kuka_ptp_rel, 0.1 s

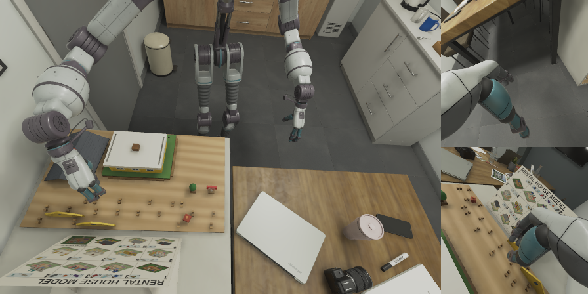R joints 15 53 4 90 68 -61 -22, 631 -581 912, 5 3 -100, 96 29 6, 21, tips 21 35 153, 34 77 154, 9 76 154. L joints -25 28 6 109 29 -46 7, 304 390 620, -14 -9 -99, -99 -3 15, 119, tips 22 14 152, 30 -130 154, 6 -130 154. Torso joints 556. Base. Camera 964 -267 1661, -49 17 -85, 20 98 8

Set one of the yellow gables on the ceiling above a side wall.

R: PTP_REL {A1 1.57, A2 -0.54, A3 -0.76, A4 -1.24, A5 -2.24, A6 0.32, A7 2.53}
R: GRIP(18.1)
R: SET_middle({middle_x 0.0, middle_y -1.2, middle_z -0.3})
